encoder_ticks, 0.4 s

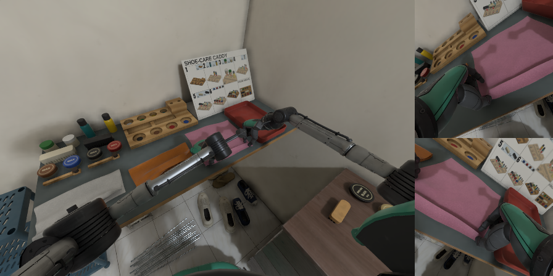R joints 39 55 -43 85 71 -50 -3, 550 -299 15, -4 10 -99, 94 35 0, 9, tips 15 22 124, 18 48 125, 6 44 74, -10 41 66, -22 40 60. L joints 47 -1 -68 81 4 -92 87, 479 -106 15, 3 -10 -99, -94 -35 0, 19, tips 15 -29 125, 14 -83 125, 7 -43 74, -10 -40 66, -21 -39 60. Torso joints 344. Base. Head -12 42. Camera 98 -18 515, 70 -16 -70, -21 -98 1
2487,2674,1554,3013,2853,1483,2013,9,15,22,124,18,48,125,6,44,74,-10,41,66,-22,40,60,2579,2038,1273,2974,2097,999,3043,19,15,-29,125,14,-83,125,7,-43,74,-10,-40,66,-21,-39,60,344,0,0,2048,1910,2525

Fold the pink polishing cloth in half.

2487,2673,1554,3011,2853,1483,2011,0,15,27,125,17,47,124,7,44,74,-10,40,66,-22,39,59,2580,2038,1273,2972,2096,1001,3043,15,15,-33,124,15,-82,125,7,-43,73,-10,-41,66,-21,-38,60,344,0,0,2048,1909,2525
